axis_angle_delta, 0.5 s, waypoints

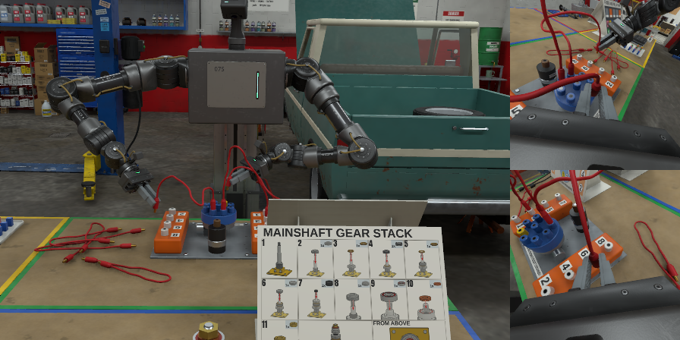R 445 -266 146, 43 65 -62, 86 -50 8, 15. L 317 -14 182, 44 -82 -36, -88 -48 3, 15. Base. Camera 2073 -22 697, -96 5 -26, 4 100 2

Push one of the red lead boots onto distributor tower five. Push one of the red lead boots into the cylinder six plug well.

right position: 0.5 2.2 -0.4; rotation: 1.00 -0.02 -0.09 8.7; gripper: 0.0
left position: 6.7 -6.5 -0.1; rotation: 0.60 0.36 0.72 20.6; gripper: 0.0
base: 0.0 0.0 0.0
